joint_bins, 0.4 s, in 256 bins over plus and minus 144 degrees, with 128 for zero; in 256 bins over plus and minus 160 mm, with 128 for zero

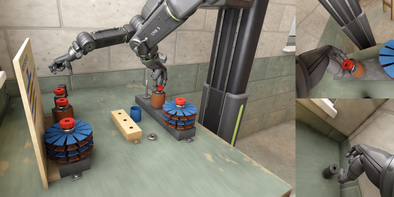R joints 24 25 -24 65 -2 -44 48, 620 -338 102, 17 -7 -98, 91 -38 18, 26, tips 13 13 90, 13 66 91, 5 36 63, -9 33 56, -18 33 50. L joints 69 20 -117 95 107 -52 -90, 292 10 120, 1 0 -100, 89 45 1, 27, tips 14 -19 105, 20 -58 106, 6 -59 105, -8 -34 48, -18 -35 43. Torso joints 933. Base. Camera 658 595 358, -44 -81 -39, -89 46 4

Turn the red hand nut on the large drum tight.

128 128 128 128 128 128 128 81 128 128 128 128 128 128 128 128 128 128 128 128 128 128 128 131 115 123 122 126 111 102 37 127 128 128 128 128 128 128 128 128 128 127 127 128 128 128 128 128 128 128
